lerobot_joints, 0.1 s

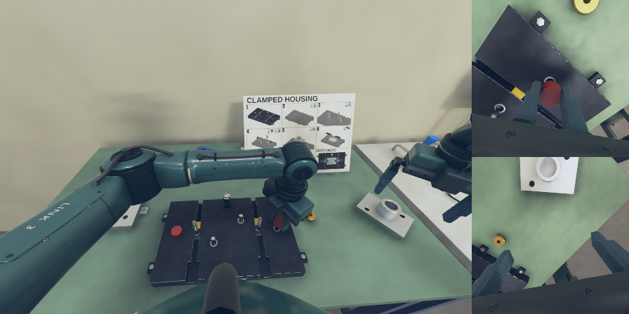R joints 93 92 -81 124 -84 99 -109, 322 -397 187, 1 0 -100, -63 -78 -1, 110. L joints 77 -8 -88 84 77 -93 32, 357 -135 73, -1 0 -100, -86 -51 0, 27. Torso joints 424. Base. Head -3 40. Camera 114 -5 502, 77 -4 -64, -6 -100 0
{"right_j1.pos": 93.0, "right_j2.pos": 91.8, "right_j3.pos": -81.5, "right_j4.pos": 123.6, "right_j5.pos": -83.7, "right_j6.pos": 99.1, "right_j7.pos": -108.6, "right_grip.pos": 100, "left_j1.pos": 77.2, "left_j2.pos": -8.1, "left_j3.pos": -87.9, "left_j4.pos": 83.9, "left_j5.pos": 77.3, "left_j6.pos": -92.5, "left_j7.pos": 31.9, "left_grip.pos": 24, "t1.pos": 424.1, "forward.pos": 0.0, "left.pos": 0.0, "turn_left.pos": 0.0, "pan.pos": -3.3, "tilt.pos": 39.9}

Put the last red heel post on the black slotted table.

{"right_j1.pos": 93.0, "right_j2.pos": 91.8, "right_j3.pos": -81.5, "right_j4.pos": 123.6, "right_j5.pos": -83.7, "right_j6.pos": 99.1, "right_j7.pos": -108.6, "right_grip.pos": 100, "left_j1.pos": 77.0, "left_j2.pos": -8.1, "left_j3.pos": -88.1, "left_j4.pos": 83.6, "left_j5.pos": 77.1, "left_j6.pos": -92.3, "left_j7.pos": 31.7, "left_grip.pos": 0, "t1.pos": 424.2, "forward.pos": -0.2, "left.pos": 0.2, "turn_left.pos": 0.0, "pan.pos": -3.3, "tilt.pos": 39.9}
